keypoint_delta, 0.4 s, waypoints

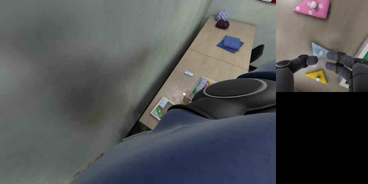R 468 897 245, -1 100 0, -95 -1 30, 20, tips 0 -22 159, 15 21 160, -15 20 160. Base. Head -30 58. Camera 929, 0 85 53, 100 1 0

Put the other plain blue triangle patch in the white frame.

R501520499504501499495501501t500500500i500500500m500500500 B500500500
